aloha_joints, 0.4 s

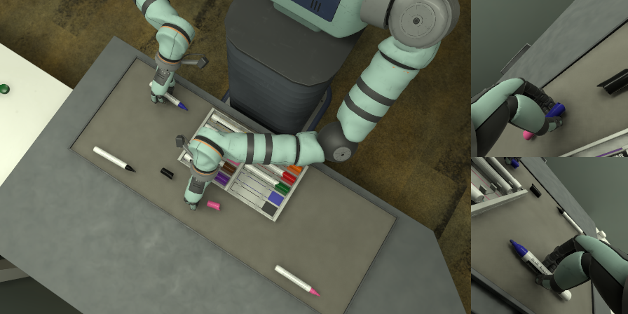R joints 17 54 -52 132 34 -95 103, 341 -201 840, 0 0 -100, 100 -6 0, 11, tips 13 27 105, 17 50 106, 4 50 105. L joints 46 11 -50 79 35 -101 103, 522 16 843, 0 0 -100, -97 -23 0, 11, tips 12 -28 104, 17 -52 105, 3 -52 105. Torso joints 304. Base. Camera 556 161 1893, -16 -10 -98, -54 84 0
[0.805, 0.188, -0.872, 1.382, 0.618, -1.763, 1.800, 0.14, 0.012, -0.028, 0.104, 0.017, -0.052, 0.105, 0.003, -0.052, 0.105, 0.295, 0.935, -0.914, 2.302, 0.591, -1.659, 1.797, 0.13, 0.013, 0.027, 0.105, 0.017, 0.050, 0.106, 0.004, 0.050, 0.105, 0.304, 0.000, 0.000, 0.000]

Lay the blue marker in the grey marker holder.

[0.844, 0.271, -0.893, 1.524, 0.691, -1.771, 1.662, 0.00, 0.014, -0.041, 0.100, 0.017, -0.044, 0.103, 0.003, -0.049, 0.104, 0.363, 0.933, -0.840, 2.354, 0.778, -1.749, 1.807, 0.00, 0.014, 0.041, 0.100, 0.017, 0.041, 0.102, 0.004, 0.046, 0.103, 0.305, 0.000, 0.000, 0.000]
